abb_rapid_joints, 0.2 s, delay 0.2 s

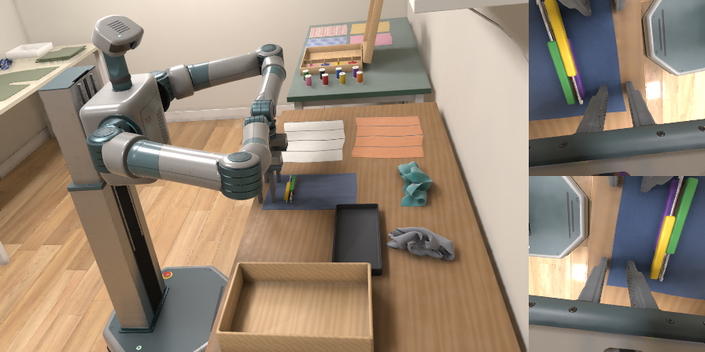R joints 88 27 -96 123 85 -85 10, 467 -65 15, 1 0 -100, 100 -6 1, 34. L joints 94 26 -102 121 87 -79 2, 475 64 14, 0 0 -100, -100 6 0, 32. Torso joints 605. Base. Camera 711 -1421 895, -15 85 -50, 99 10 -13
T_ROB_R: MoveAbsJ [88.5,26.5,-95.9,122.8,84.7,-85.3,10.0], vmax, fine, tool0;
T_ROB_R: g_MoveTo 33.6;
T_ROB_L: MoveAbsJ [93.6,25.7,-102.2,121.3,87.1,-79.2,2.0], vmax, fine, tool0;
T_ROB_L: g_MoveTo 32.3;
Set_torso [605.2];
Set_base [0.0,0.0,0.0];

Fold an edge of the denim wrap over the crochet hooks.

T_ROB_R: MoveAbsJ [88.2,26.6,-96.1,122.7,84.4,-85.1,9.9], vmax, fine, tool0;
T_ROB_L: MoveAbsJ [93.4,25.8,-102.4,121.1,86.8,-79.0,1.7], vmax, fine, tool0;
Set_base [-0.1,-0.1,0.0];
